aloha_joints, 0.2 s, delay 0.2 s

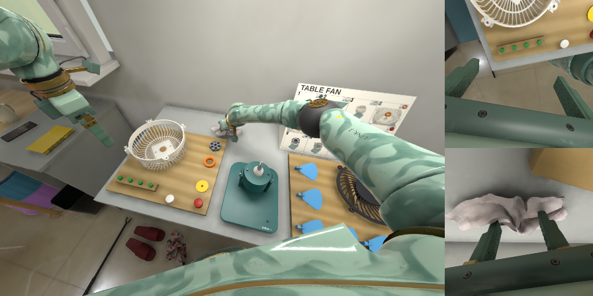R joints 81 17 -111 52 76 -41 60, 683 -166 806, 53 6 -85, -12 99 0, 55. L joints 110 49 -95 101 138 -114 38, 484 250 1078, -1 0 -100, -78 -62 0, 110. Torso joints 338. Base. Camera 139 -16 1366, 59 -13 -79, -22 -98 0
[1.924, 0.851, -1.666, 1.760, 2.400, -1.995, 0.667, 1.00, 1.411, 0.299, -1.934, 0.910, 1.335, -0.715, 1.041, 0.50, 0.338, 0.000, 0.000, 0.000]

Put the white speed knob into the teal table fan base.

[1.925, 0.852, -1.666, 1.761, 2.400, -1.995, 0.667, 1.00, 1.490, 0.389, -1.929, 1.102, 1.310, -0.799, 1.132, 0.50, 0.338, 0.000, 0.000, 0.000]
